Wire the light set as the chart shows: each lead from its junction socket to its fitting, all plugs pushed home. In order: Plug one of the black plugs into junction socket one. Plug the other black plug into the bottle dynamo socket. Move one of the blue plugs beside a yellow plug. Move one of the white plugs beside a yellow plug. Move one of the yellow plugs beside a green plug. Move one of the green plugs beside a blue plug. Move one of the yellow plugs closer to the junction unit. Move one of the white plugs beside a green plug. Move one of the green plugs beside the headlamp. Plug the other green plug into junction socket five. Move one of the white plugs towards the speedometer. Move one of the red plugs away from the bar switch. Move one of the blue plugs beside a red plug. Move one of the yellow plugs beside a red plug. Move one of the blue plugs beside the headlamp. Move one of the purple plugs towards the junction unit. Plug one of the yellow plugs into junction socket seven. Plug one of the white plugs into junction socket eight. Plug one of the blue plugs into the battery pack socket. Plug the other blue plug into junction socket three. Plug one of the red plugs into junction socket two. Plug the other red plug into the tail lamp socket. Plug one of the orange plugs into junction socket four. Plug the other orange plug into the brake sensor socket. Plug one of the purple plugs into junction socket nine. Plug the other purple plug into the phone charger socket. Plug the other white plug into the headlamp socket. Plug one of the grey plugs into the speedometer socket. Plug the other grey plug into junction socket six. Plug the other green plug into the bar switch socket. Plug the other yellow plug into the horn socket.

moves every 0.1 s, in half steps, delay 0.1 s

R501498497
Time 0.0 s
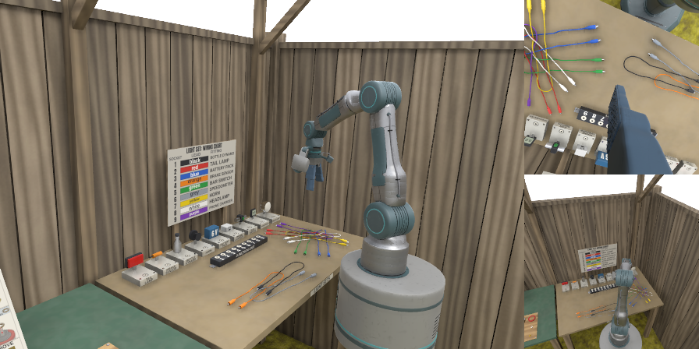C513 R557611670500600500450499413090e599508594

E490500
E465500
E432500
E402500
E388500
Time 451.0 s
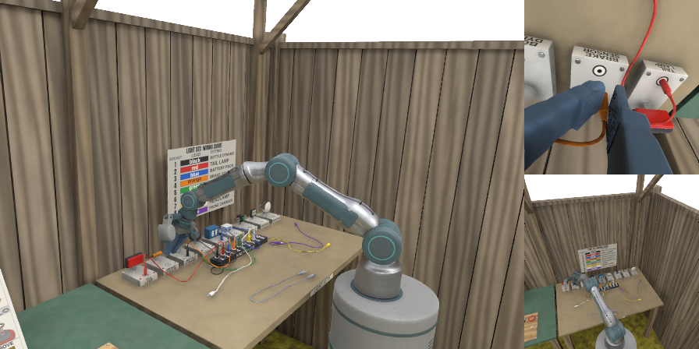C513 R413672624458591506444480419010e522573591

R497526499502500499500
hold
hold
hold
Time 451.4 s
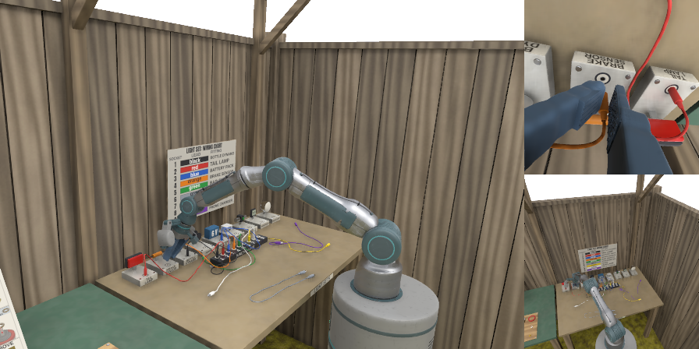C513 R412677624459591506444481419010e521577592

R503498501
R504502500
R506506499
R506508499
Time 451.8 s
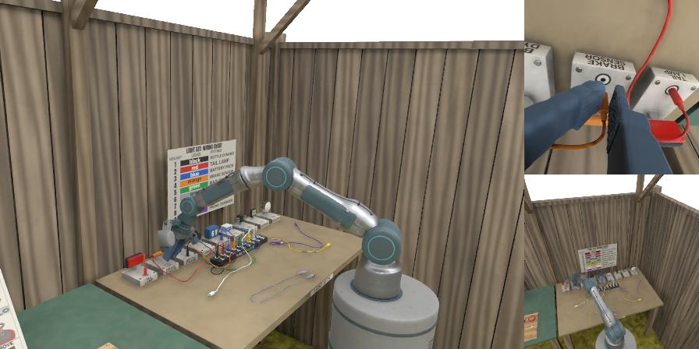C513 R412678624459591506444480419010e521577592

R503508498
R503508498
R504508500
R504508500
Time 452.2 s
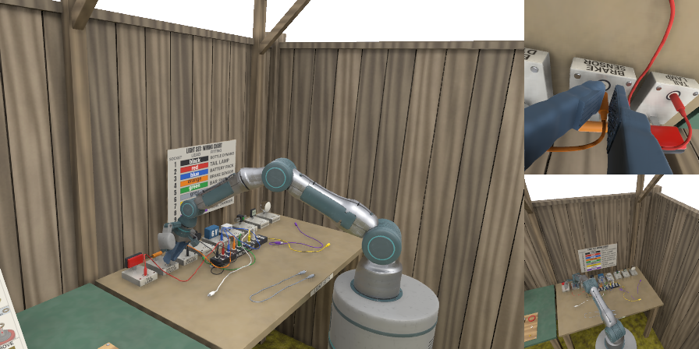C513 R413680624459591506444480419010e520577592

R503508501
R503508501
R504512500
R504516500
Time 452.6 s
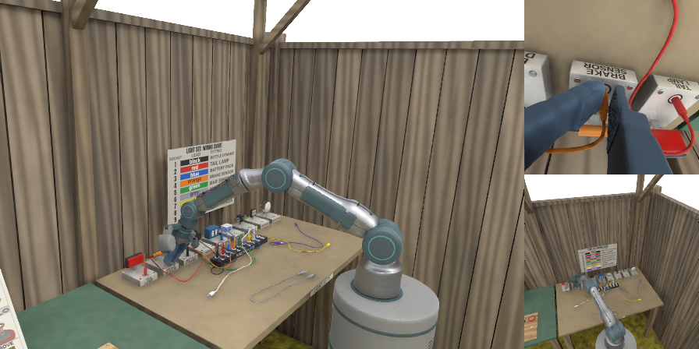C513 R413681624459591507444480419010e520578593

R504518500
R506522499
R507526500
R507530500
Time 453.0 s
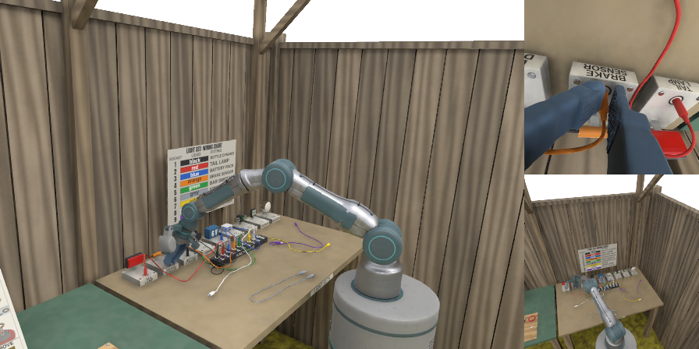C513 R413682624457590507444480419010e520578593

R509534499
R508534498
R510536496
R510540496
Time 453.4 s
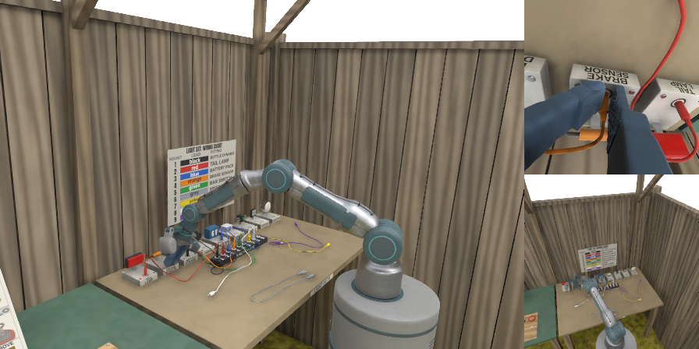C513 R413683624457590508445480419010e519579593

R510546496
R511550495
R500500500500500500500
hold
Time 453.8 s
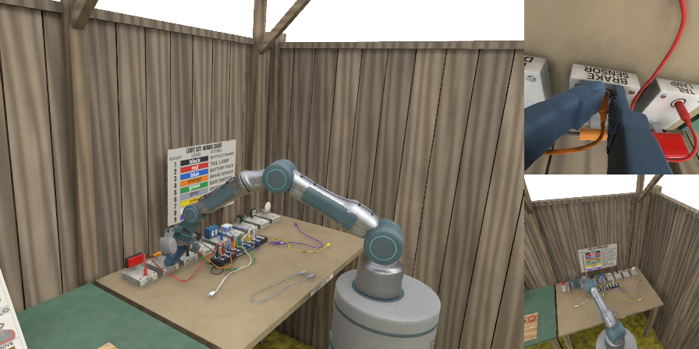C513 R413683624456589508445480419010e519579593

hold
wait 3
R503496501500500500500
hold
hold
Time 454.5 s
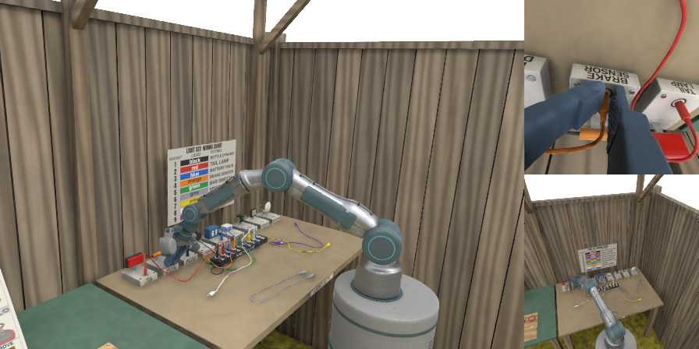C513 R413683624457590509445481419010e520578592

hold
R502496499500500500510
hold
hold
hold
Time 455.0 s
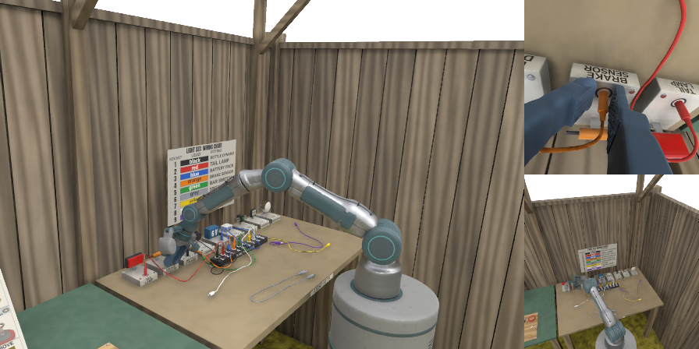C513 R413683624457590509444481419020e520578592

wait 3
R503498498
R507492496
R514476496500498500500
R523454495502496496500
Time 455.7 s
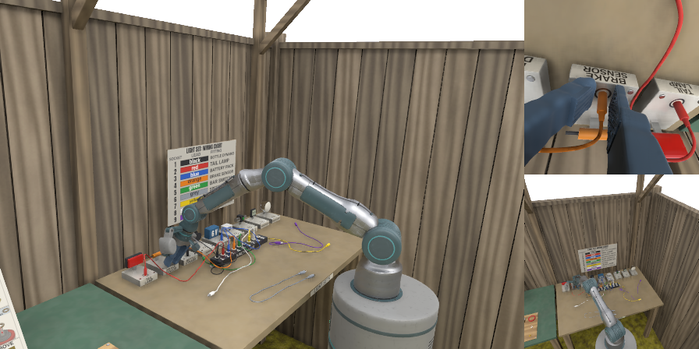C513 R413682623457590509445481419020e520577592

R536430494506492491500
R547416497509490488500
R557418511510488485500
R567430529512488484500
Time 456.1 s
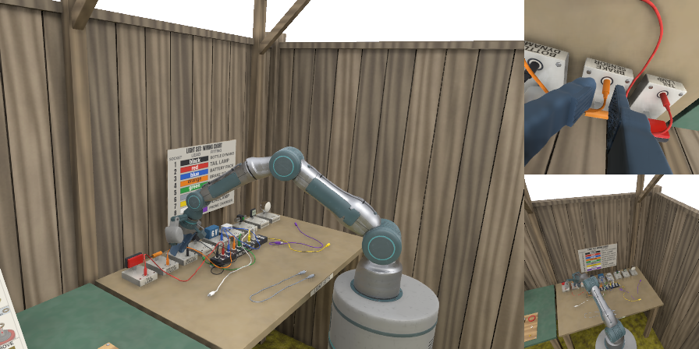C513 R421668623462592511449488415020e526567590

R575448550511486483500
R583460567511486483500
R584468576513486482500
R585468579514486482500
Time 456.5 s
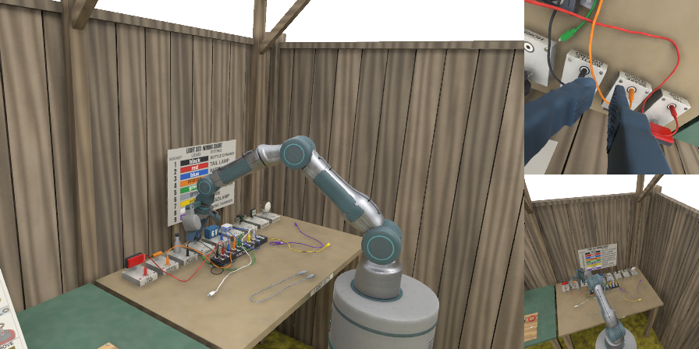C513 R437658634471594515457501410020e535557591

R585470577511488482500
R585474578512488482514
R586482578514486481500
R587486578514486481500
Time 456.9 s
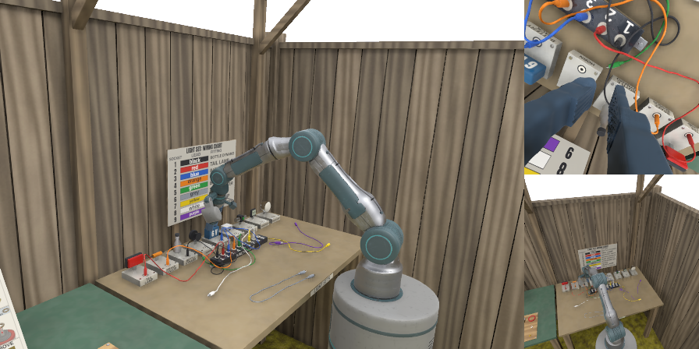C513 R454653650481596521467514407020e542551596

R586492580512488482500
R584494579513488484500
R586498579513488482500
R587496579513486482500
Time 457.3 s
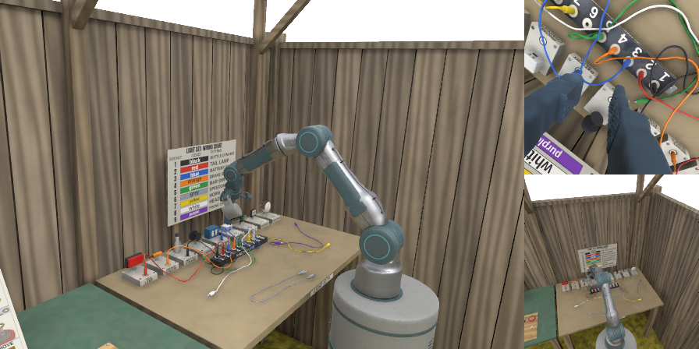C513 R472651666490595528479526406034e549548601

R585496578513486483500
R586496578513488483500
R585500577513488483500
R585504577513486483500
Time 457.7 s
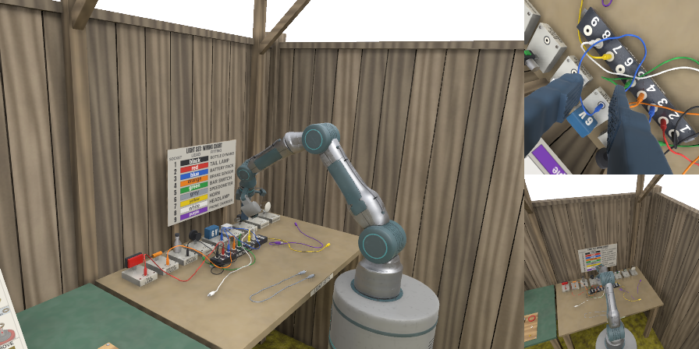C513 R490651683498593536492536407034e555546606

R584510576513486483500
R582514575514488483500
R582518575514488483500
R579518574514488483500
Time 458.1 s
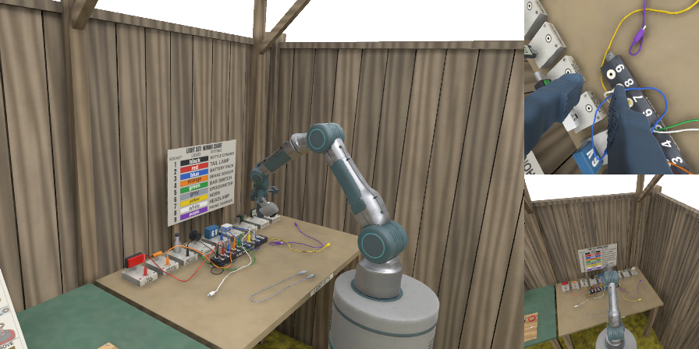C513 R507654700505590544506544410034e560546611

R576518571512488484500
R567514561510488486500
R549510544510492491500
R530504524507496494500
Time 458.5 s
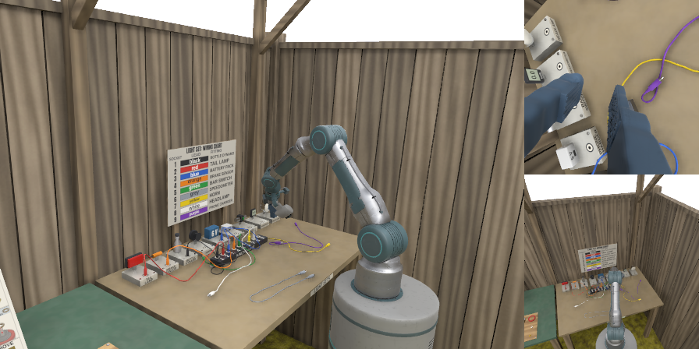C513 R522658715510585551519549415034e564549618

R513500509
hold
hold
hold
R501496497
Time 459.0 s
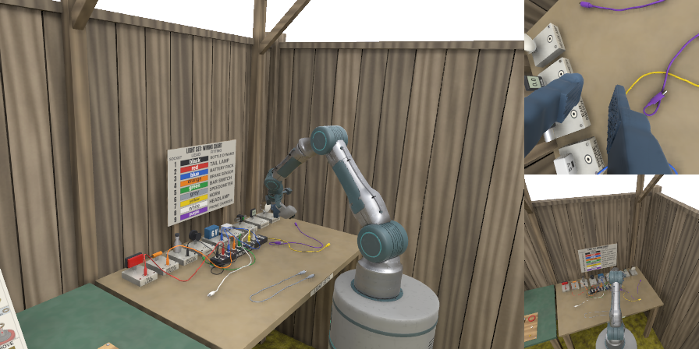C513 R525659717511584553521550416034e564549620

hold
R501496496
R498496494
hold
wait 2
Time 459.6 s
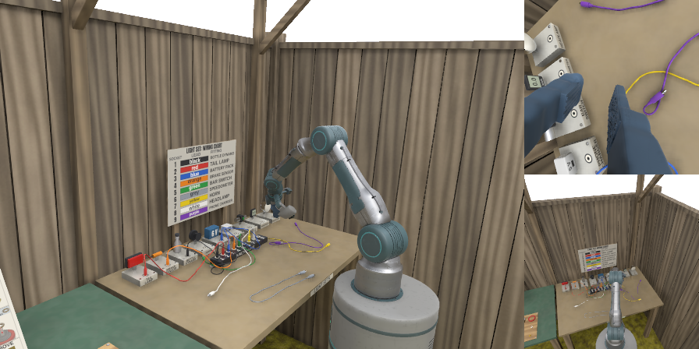C513 R525659717511584553520550416034e564549620

B500498500
B499491500
B498479500
R504498501 B497465500
B496453501
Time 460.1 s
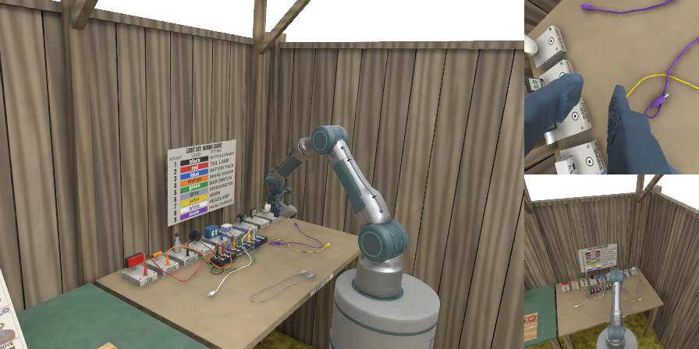C513 R527658719511584553521551416034e567549623

B495444501
B495438500
B495436500
B495437501
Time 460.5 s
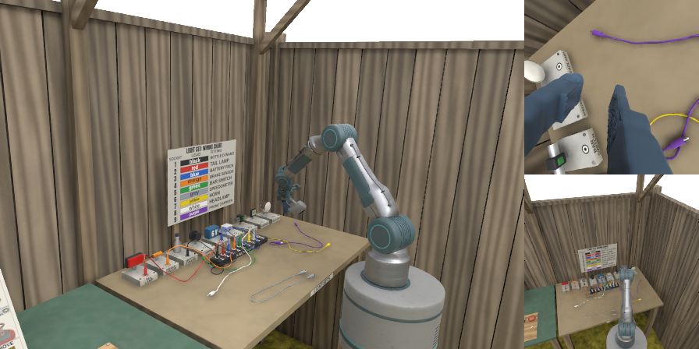C513 R539658738511584553521551416034e579549642

B495441501
B495448500
B496457500
B497469500
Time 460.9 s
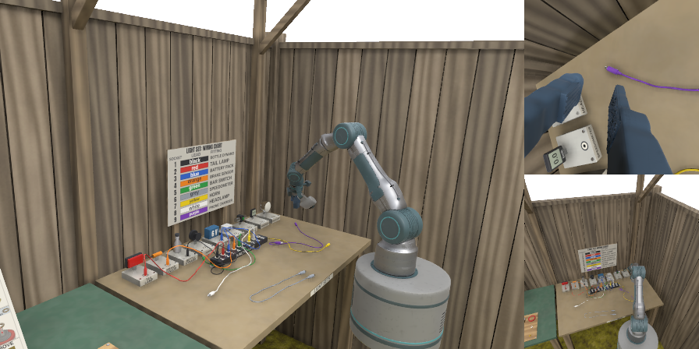C513 R553659759511584553521550416034e593549662

B499483500
hold
hold
hold
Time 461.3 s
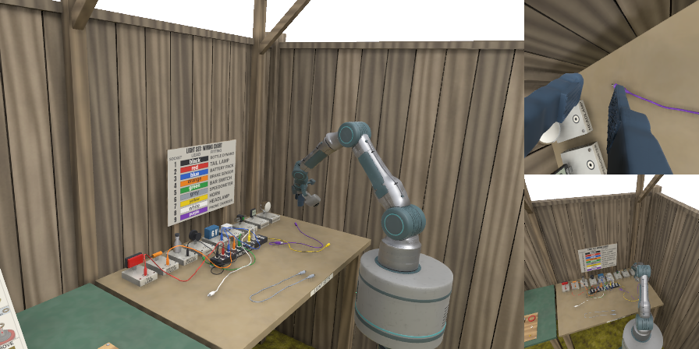C513 R558659766511584553521550416034e598549669

hold
hold
hold
hold
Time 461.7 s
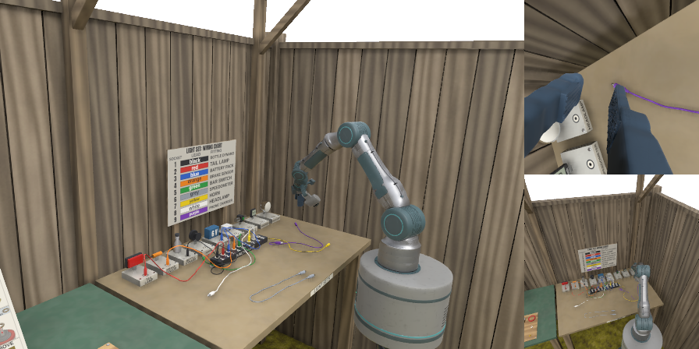C513 R558659766511584553521550416034e598549669

R501500498503494495500
R502506499507488488500
R502510501509480483500
R502512501510476478500
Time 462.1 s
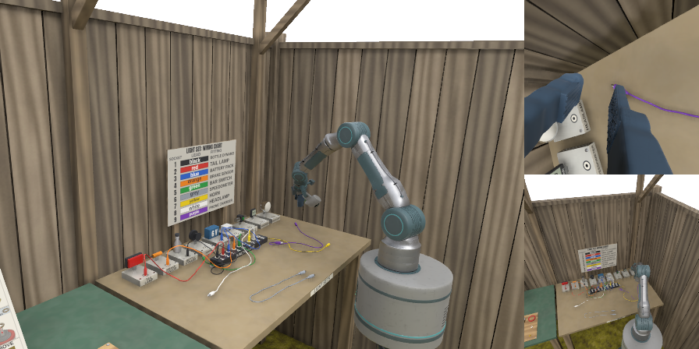C513 R558659766512583555526551418034e597550669

R504514501512474476500
R504516501512474474500
R504514501512474474500
R504514501513474475500
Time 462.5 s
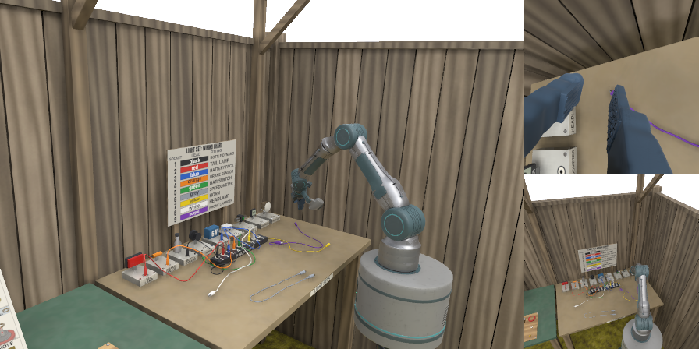C513 R559663767514575564549551429034e595551670

R502514502513474475500
R502514502513474475500
R502514502513474475500
R504514501513474474500
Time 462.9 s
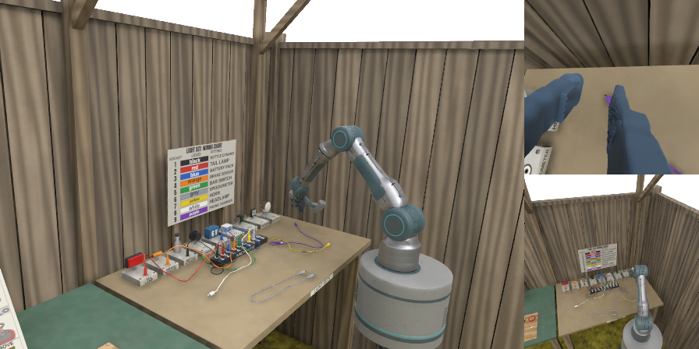C513 R559666768515567573571545445034e592554671

R502514501513474476500
R502514499512474476500
R502512501513472475500
R503514501512472475500
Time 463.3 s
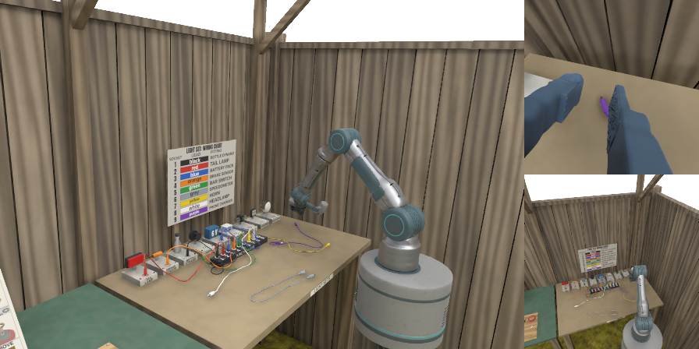C513 R560670769511557581587534464034e590557672

R503514501513474475500
R501514502514474475500
R500514500512474475500
R501514499512474475500
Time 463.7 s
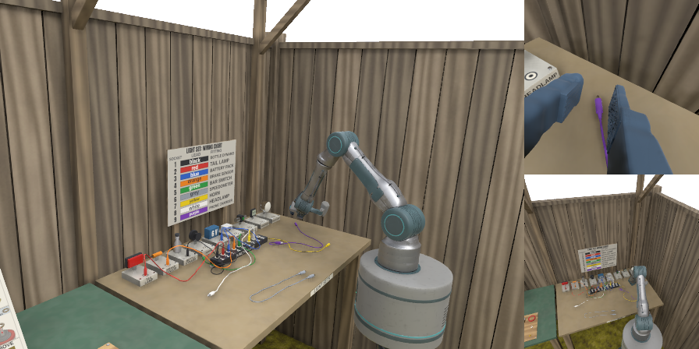C513 R560673770504548588597519485034e588561675

R501514498512474477500
R501516498514474476500
R498512500512474476500
R498512498512476479500
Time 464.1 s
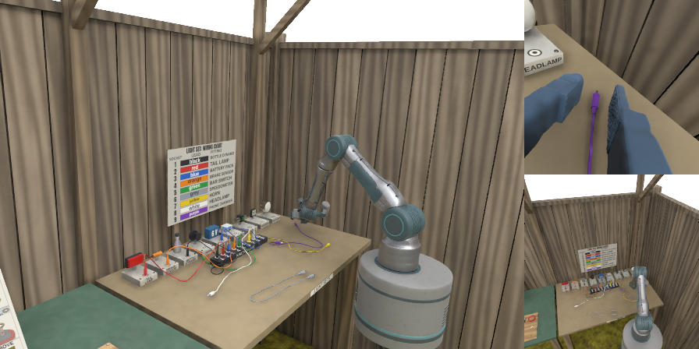C513 R560677770495540591600501505034e588565679

R500508498509482485500
R500504498505490491500
R500500498503496495500
hold
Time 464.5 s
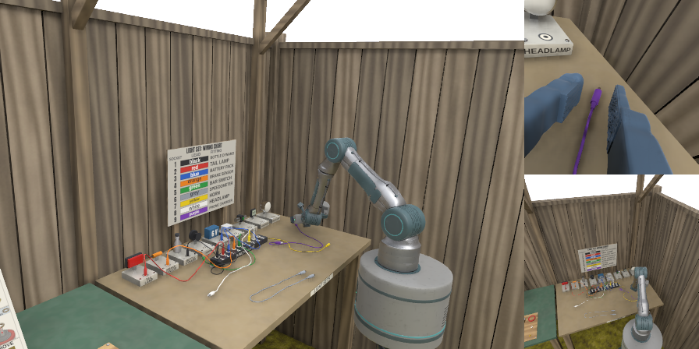C513 R559680770488536592598488517034e588568682

hold
hold
R496504509500504500482
R489510523500508500500
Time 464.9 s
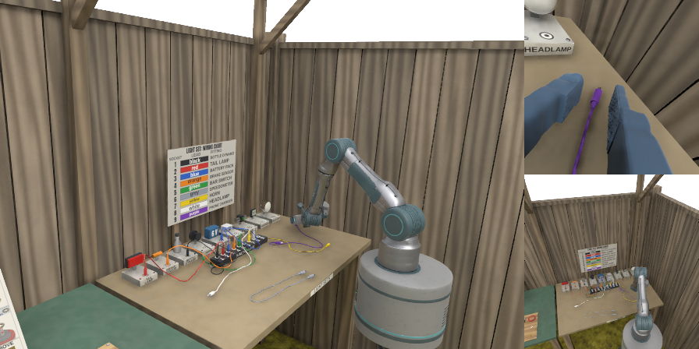C513 R559680770488535593598487518034e588569682

R488518532500510500500
R490520530500510500500
R495522518
R500520506
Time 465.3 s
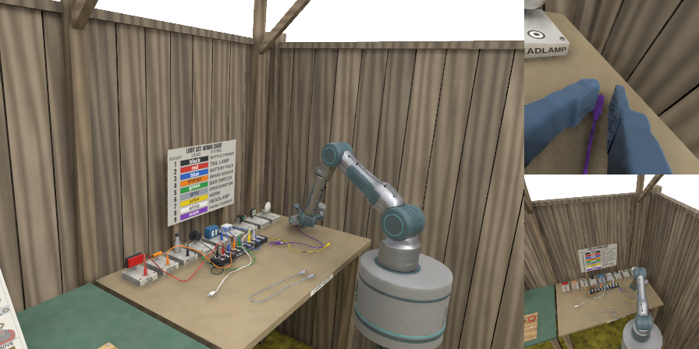C513 R557684777494536593598487511016e585574684

R503516501
R502508499
R501502497
hold
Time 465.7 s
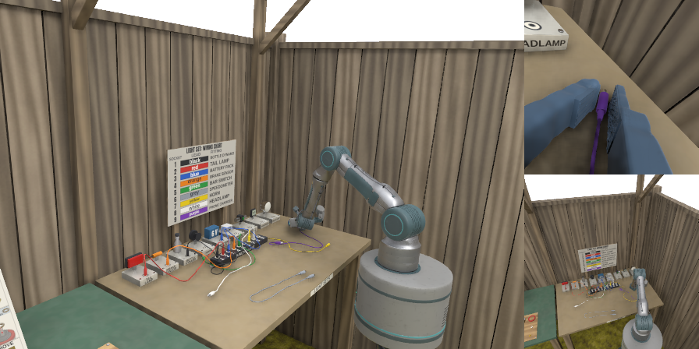C513 R557687778494535593599487511016e584578686

R501502497498500501494
hold
hold
R503502497
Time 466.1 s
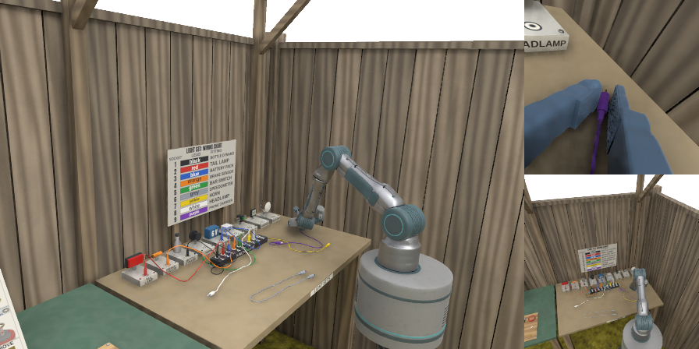C513 R556687778494536593599488511011e585578686

R503500497500500500497
hold
hold
R503502497499502498500
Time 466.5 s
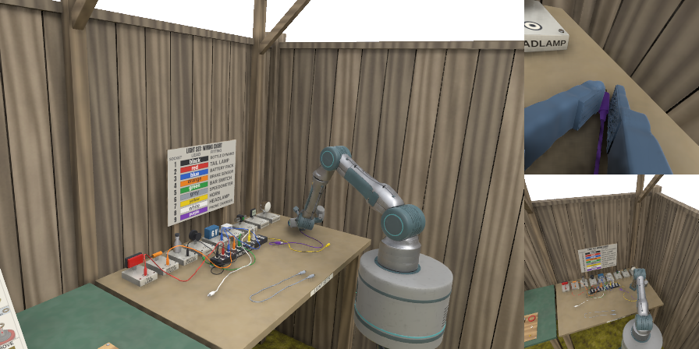C513 R556687778494535593599488511010e584578686

hold
hold
R501492497
R501482497
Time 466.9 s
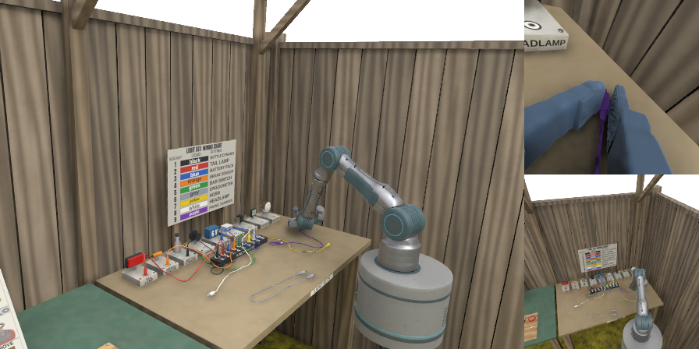C513 R557687778495535593599487510010e584578686

R499468496501500502500
R497456492501504504495
R497442484501510510500
R499428477503518516500
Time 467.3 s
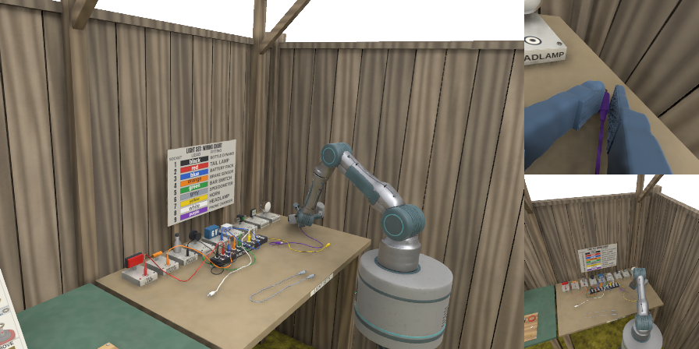C513 R556681777496535593599489508010e585574684

R502420467503524522500
R505420457502528526500
R505420452502528530500
R507422450502528530500
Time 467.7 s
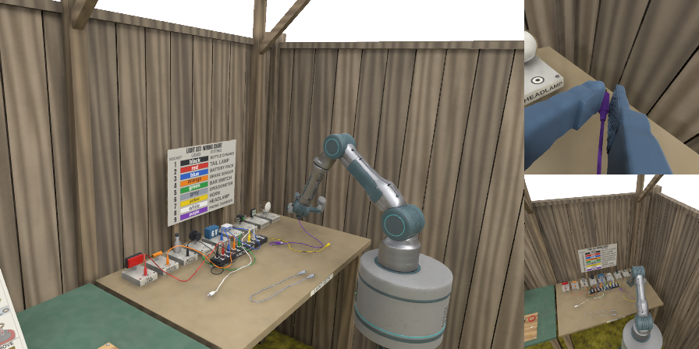C513 R557665770506534594599507491010e585563674

R508422449502528531500
R508424448502526532500
R508424449501524533500
R508424449500524532500
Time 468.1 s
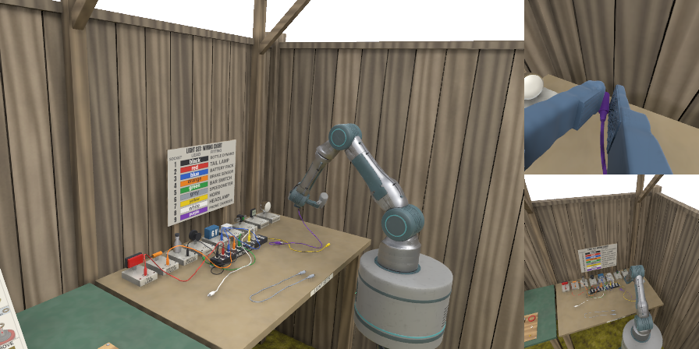C513 R558650759515535592592530473010e588551663

R508424450501524534500
R508426448500522536500
R506426450498520536500
R506426450496520535500
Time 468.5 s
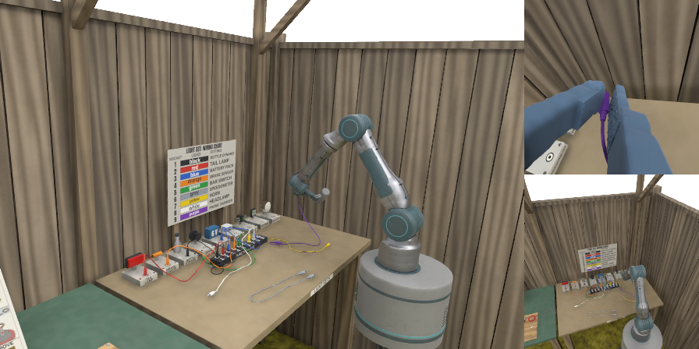C513 R559634749520540589576551460010e595540651

R506428451498520535500
R506428449498518537500
R506428451498516538500
R504428453497516538500
